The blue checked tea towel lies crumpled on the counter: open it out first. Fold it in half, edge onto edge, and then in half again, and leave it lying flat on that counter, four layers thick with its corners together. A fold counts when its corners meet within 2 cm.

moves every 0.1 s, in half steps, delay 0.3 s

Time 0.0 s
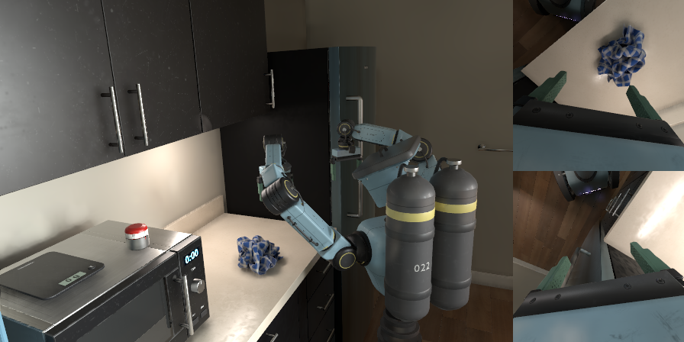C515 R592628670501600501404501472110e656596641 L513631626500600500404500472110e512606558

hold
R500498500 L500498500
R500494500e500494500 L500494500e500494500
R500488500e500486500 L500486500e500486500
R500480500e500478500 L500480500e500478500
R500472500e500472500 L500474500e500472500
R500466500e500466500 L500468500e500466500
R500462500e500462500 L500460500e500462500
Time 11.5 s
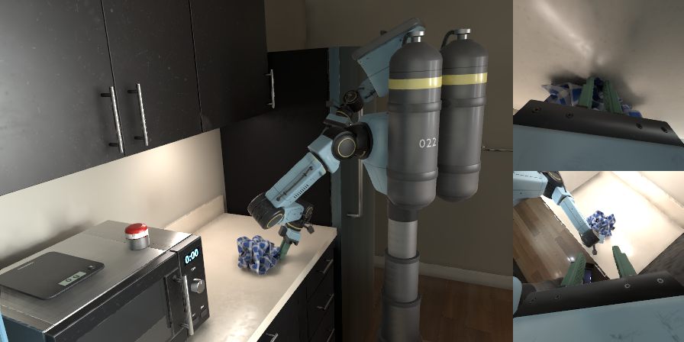C515 R564586650438573471448489585050e662508658 L512691622456590494517501401015e500620564

L499506494
hold
hold
L501506496
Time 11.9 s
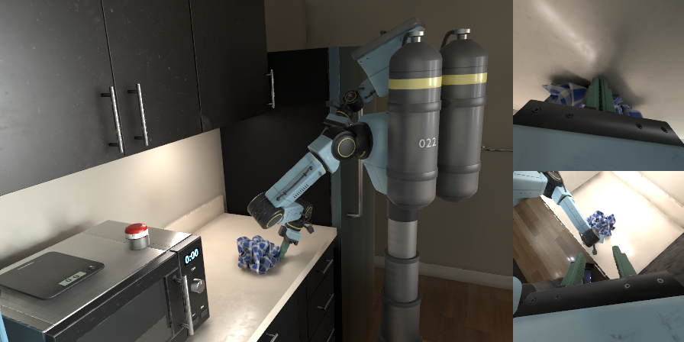C515 R564586650438573471448489585050e662508658 L512692622457590494516501401002e500620564

L499506494
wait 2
R502508500490510500500 L500490498498492492500
R504518499478520501500 L502474502497484486500
R506524501473524499500 L506460507498480480500
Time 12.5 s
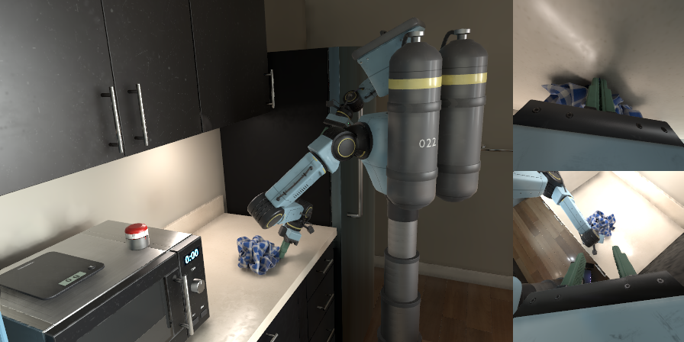C515 R564586650438573471448489585050e662508658 L512692622457590494516501401002e500620564

R507524503471526500500 L512452508499480476500
R508524500471526500500 L514444507499480474500
R508524500473526499500 L514438507501482473500
R508524500473524498500 L508428511502484473500
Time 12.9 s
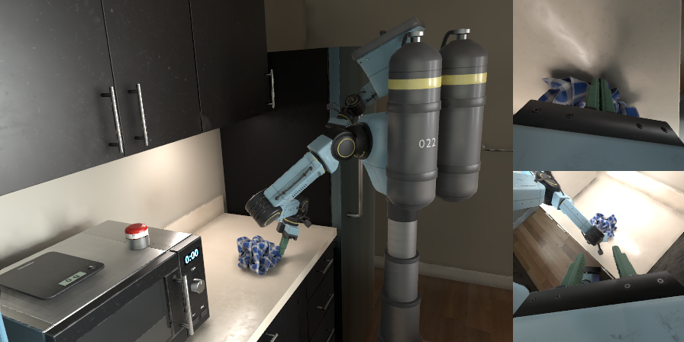C515 R564589650435569470458501591050e664512662 L513687623466593489526498403002e498617564

R510524498471524496500 L505418513505484474500
R510526498471526496500 L503414516507488476500e478456490
R510526498472526496500 L501412516508492478500
R507524496472524496500 L501410516508494480500
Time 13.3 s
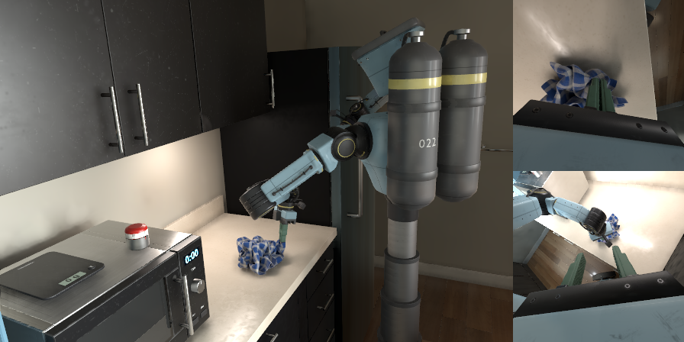C515 R566594650429563469476521595050e667518669 L516673624487598486537492407001e494610564

R505524497472522494500 L501408516510496481500
R505526497472522494500 L503408514511498483500
R507528494472524494500 L504408511511500485500e485444489
R508530490470522492500 L505406513514502487500e489448488
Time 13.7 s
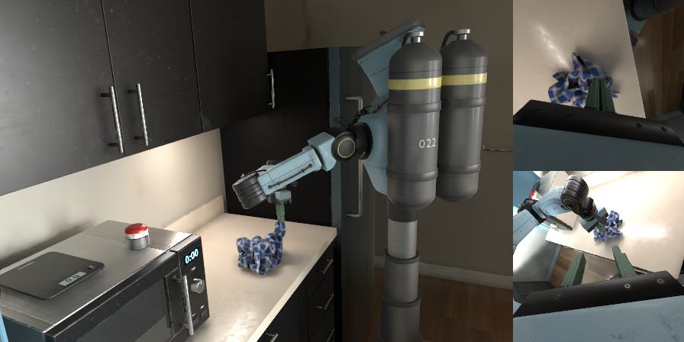C515 R568600649425559469495541591050e670526675 L516653628504600492542491410001e489599562

R508528488470522492500 L505406513514504487500e491452488
R507528484470522492500 L507408513516504488500e496466489
R508530480469520490500 L509410514518504490500
R510528479469518490500 L512408516522504489500
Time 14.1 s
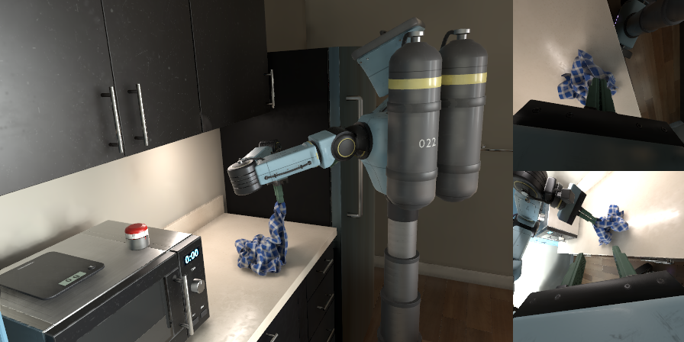C515 R569606648423556470513560579050e672534680 L517633630515599501541495409001e485587559

R508526482469518490500 L510406516524504489500
R507526486469518490500 L510408516526502488500
R508526490469520490500 L509408514528502488500
R507526492469520490500 L509408512529502490500
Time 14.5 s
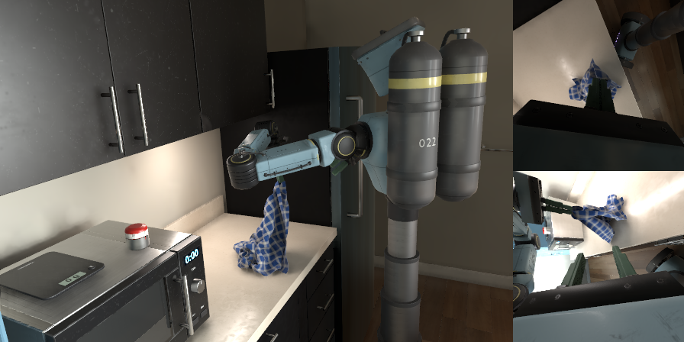C515 R571612644422555469528575560050e674545685 L519613633523596514538505408001e485583558

R505526495471520490500e512554508 L508410511530502489500
R502524500471522490500e516558507 L508412511530502489500
R502524500469522490500 L508416509530502489500
R500524500469520490500 L508418509530502488500
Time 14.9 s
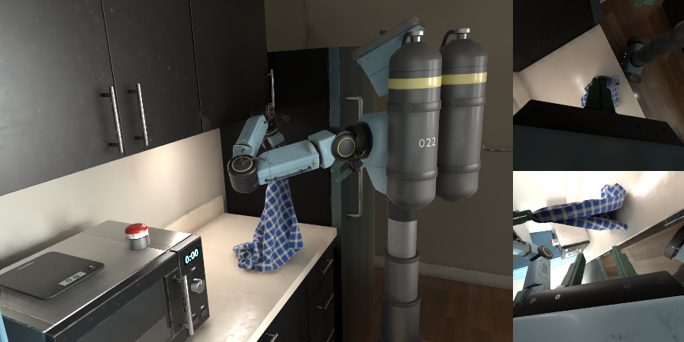C515 R573618642422553467541584536050e677556687 L521593636531589533537521409001e485585559

R500526500469520490500 L509424506530502486500
R498526502471520490500 L509428504530500486500
R499526504471520490500 L509430504530500486500
R500526508469522490500 L507434503528502486500
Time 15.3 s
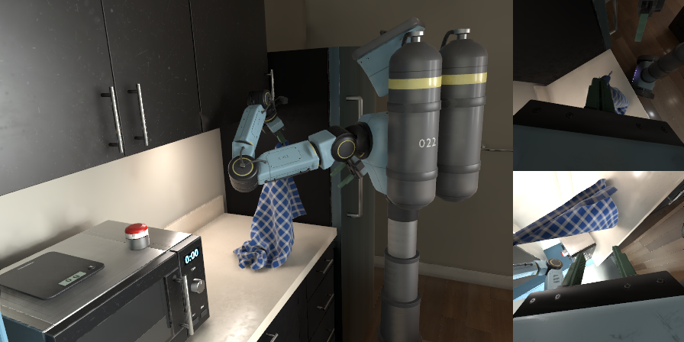C515 R573623642421552468552585509050e680567688 L523574638538577551538538416001e485586561

R500528510469522490500 L507434503527502484500
R497528513472522492500 L506436501527502482500
R495528515472524492500 L506438501527502482500
R497528515471524490500 L506440499527504482500
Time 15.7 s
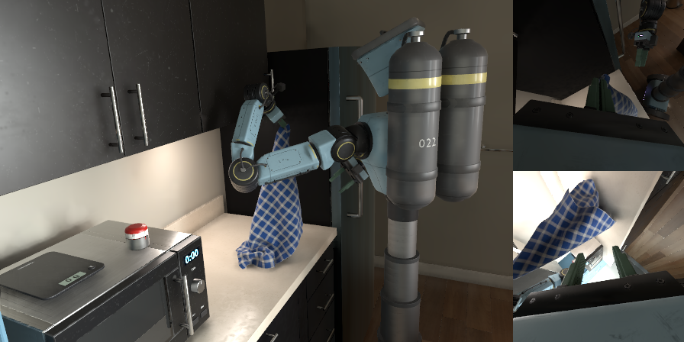C515 R573628642420551469557581486050e682577688 L524561638545562565542549424001e485588563

R499528515471522490500 L504440497529504482500
R499530513472522492500 L504442497529502482500
R498532511470522492500 L503442495526504480500
R500532508470522492500 L501444494525504481500e504514509
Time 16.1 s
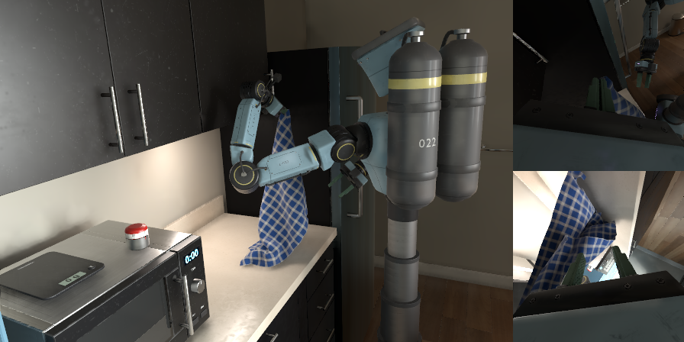C515 R572635645418550472558569455050e685588686 L526545638554539575548559435001e485591566

R499530506470522492500 L499446494525504481500
R499530504470522492500 L498448492524504479500
R501532504470520492500 L498450490524504479500
R501532504470520492500 L496450491524504479500
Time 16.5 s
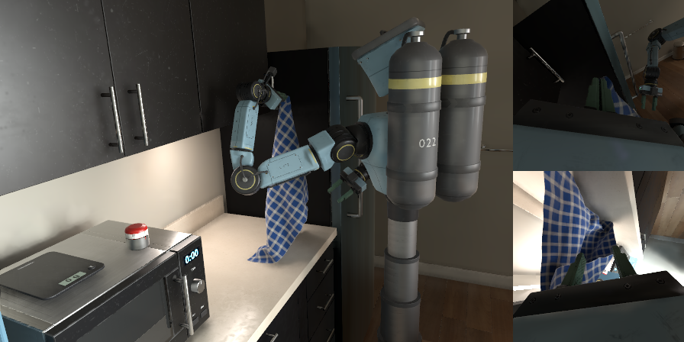C515 R572642648417550474552552433050e687597683 L526533637560516579555564446001e486595569

R498532502469520490500 L496452489524506479500
R500530500472520492500 L496460489523506481500
R500526500476518493500 L496470491518504486500
R500516502487510495500 L499484494
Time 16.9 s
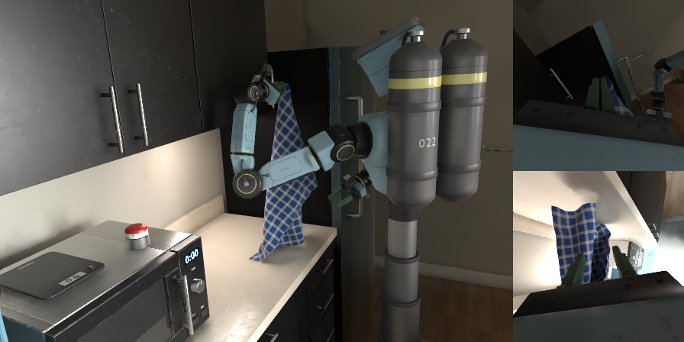C515 R572649649416549476543531415050e689605679 L526522635563492577563563455001e488598573

L500494498504500497500
R500500500500500500500
hold
hold
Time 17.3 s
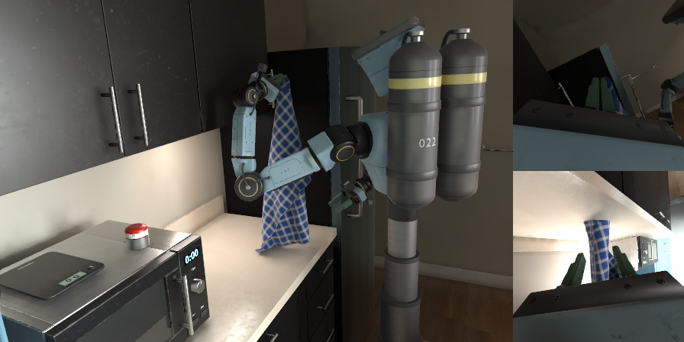C515 R572654649416550477533514407050e690612675 L525515633564476573568562460001e489601577

hold
hold
hold
hold
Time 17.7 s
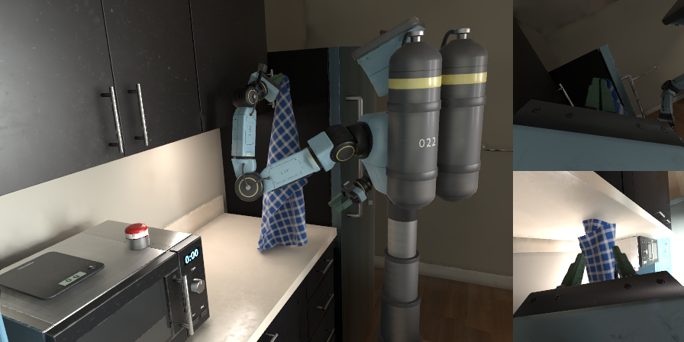C515 R572654649416550477533514407050e690612675 L525515633564476573568562461001e489602577

hold
hold
hold
hold
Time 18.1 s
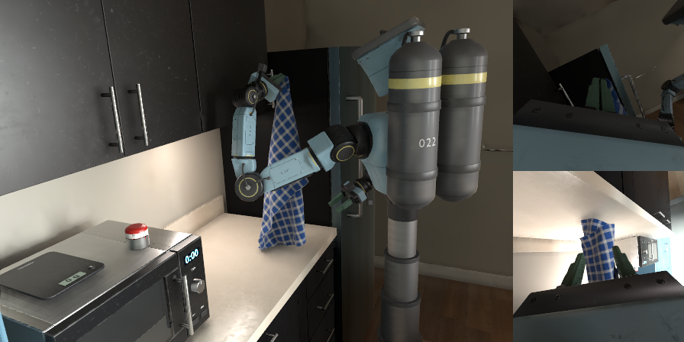C515 R572654649416550477533514407050e690612675 L525515633564476573568562461001e489602577

hold
hold
hold
hold
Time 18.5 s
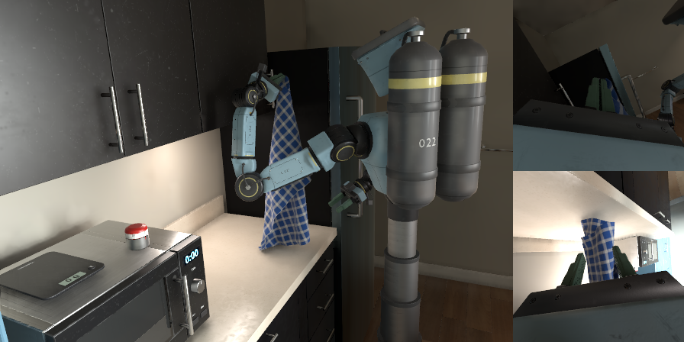C515 R572654649416550477533514407050e690612675 L525515633564476573568562461001e489602577

hold
hold
hold
hold
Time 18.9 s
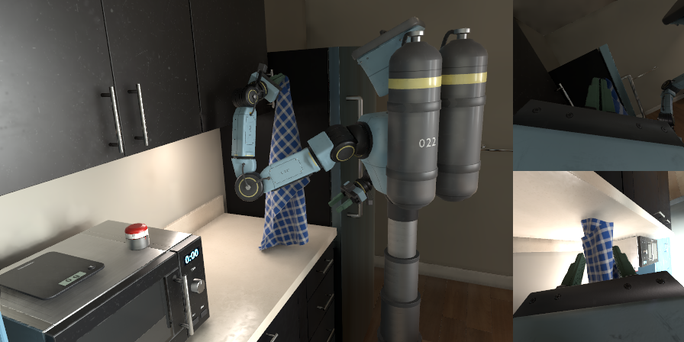C515 R572654649416550477533514407050e690612675 L525515633564476573568562461001e489602577

hold
hold
hold
hold
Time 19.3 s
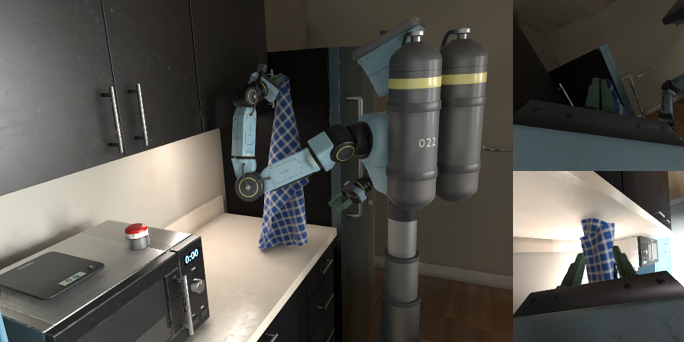C515 R572654649416550477533514407050e690612675 L525515633564476573568562461001e489602577

hold
hold
hold
hold
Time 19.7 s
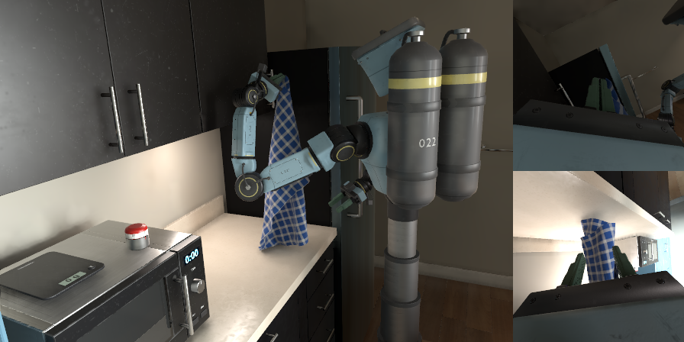C515 R572654649416550477533514407050e690612675 L525515633564476573568562461001e489602577

hold
hold
hold
hold
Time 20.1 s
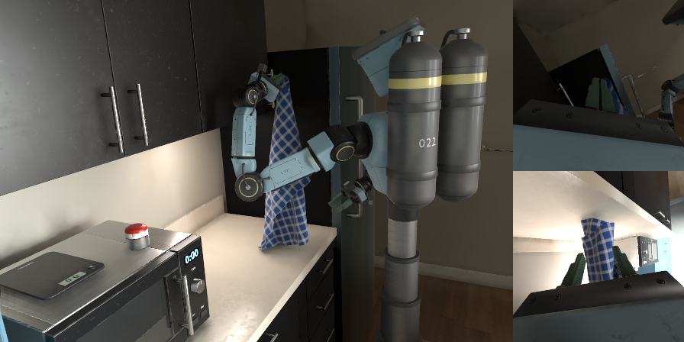C515 R572654649416550477533514407050e690612675 L525515633564476573568562461001e489602577

hold
hold
hold
hold
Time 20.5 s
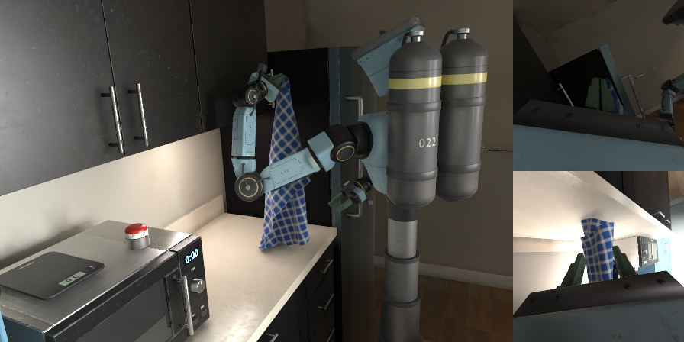C515 R572654649416550477533514407050e690612675 L525515633564476573568562461001e489602577

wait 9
R498504500500500498500 L507516492498506500500
R496506503 L513532485498512500500
R497508505501500496500 L526542488496514499500
R497510505501502494497 L540546494494516501500
R497512505501502494500 L544548495493518504500
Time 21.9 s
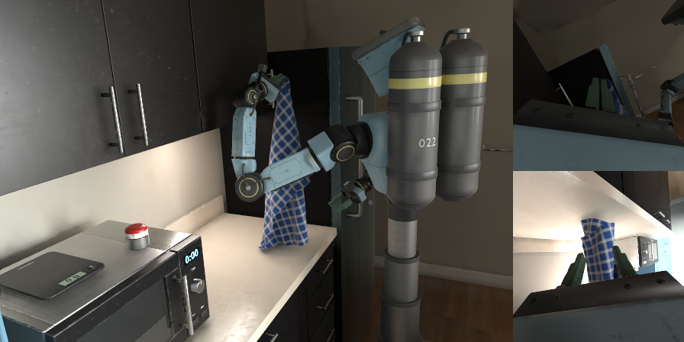C515 R572654649417550477533514407050e689612675 L526516632565476572568562459001e490603577

R497514505501500494500 L543550491492518502500
R495516507503500493500 L532554485492516500500
R495518507503502493500 L516554478493514495500
R495520505500502492500 L496550470494510491500
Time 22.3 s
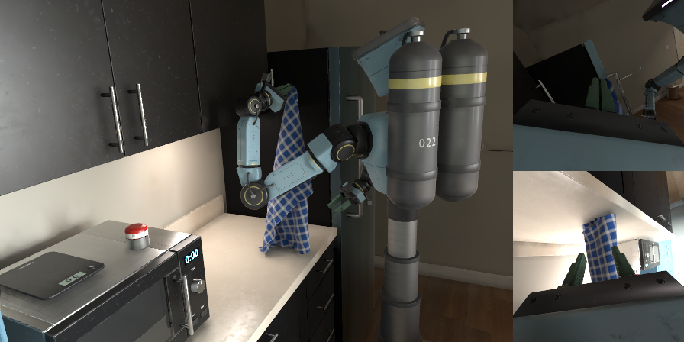C515 R571656650418553478533513406047e688612676 L533526630573479565562560449001e494611580

R493520506500500492500 L478548466494506489500
R493520508502500491500 L468546466496500489500
R494520509502502491497 L466544466496498489500
R495518507500502492500 L473544467496496489500
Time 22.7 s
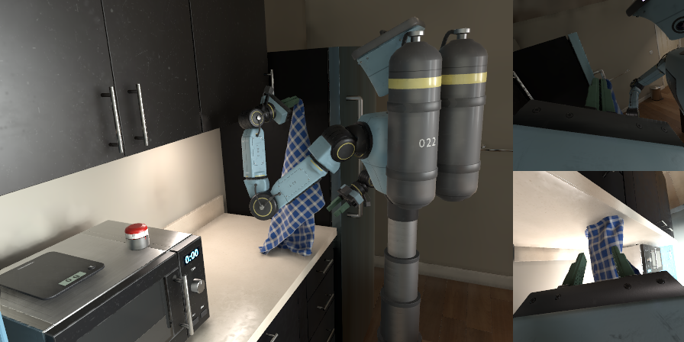C515 R570660651421558479533512406047e685612676 L536538626578480559559555441001e502622579

R495516505500502492500 L475544467494494489500
R495514505501500494500 L475546467494492489500
R495514505501500494500 L473544467494490489500
R497512505501502494500 L475540470494490491500
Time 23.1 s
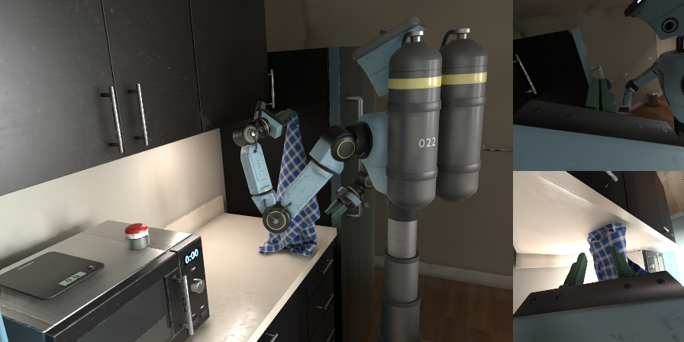C515 R569665653425563481533511406044e681612676 L530548619576475561564548440001e512632575

R498510502 L480534474494490493500
R498508502502500498500 L483526479497490495500
R498508502499500496500 L487518486497494495500
R498504502500500498500 L492508493
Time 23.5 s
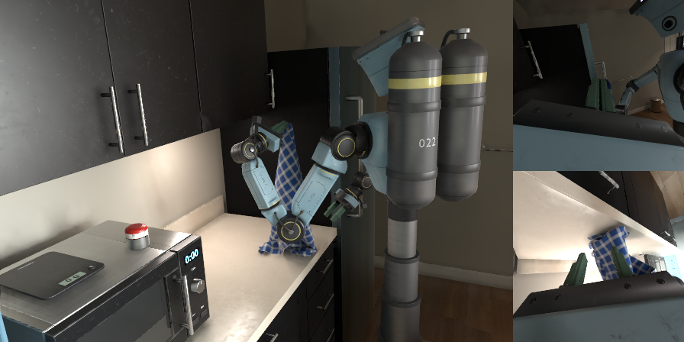C515 R568667654428567481533509406044e678611676 L524557612569472567572539443001e521638569

hold
R500500500
L502500500500498500500
L500500500
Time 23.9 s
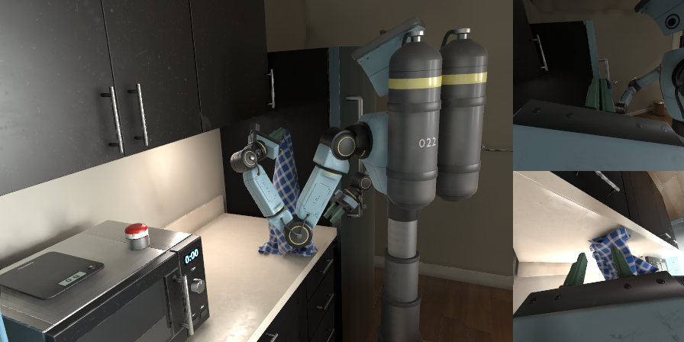C515 R567669655429568482533509406044e677611676 L521561608565471571576535445001e525641567

hold
hold
hold
hold
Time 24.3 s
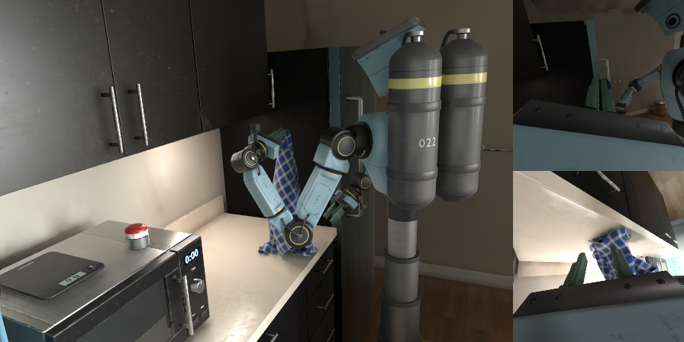C515 R567669655429568482533509406044e677611676 L521561608564471571576535446001e526641566

hold
hold
hold
hold
